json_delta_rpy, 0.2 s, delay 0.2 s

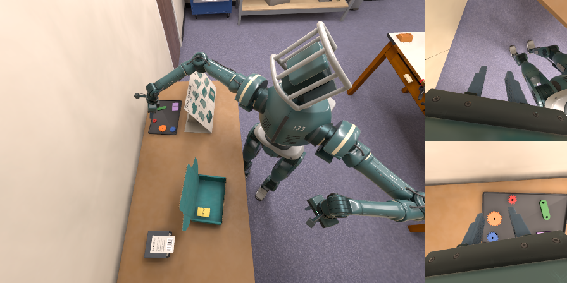R 358 -716 164, 26 -22 -94, -63 -78 1, 46. L 302 309 256, 0 0 -100, -50 -87 0, 36. Base. Camera 638 70 1135, -34 -32 -88, -64 76 -3

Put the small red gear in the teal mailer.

{"right": {"position": {"x": -4.1, "y": -11.0, "z": -33.9}, "rotation": {"roll": 0.0, "pitch": 0.0, "yaw": -1.2}}}
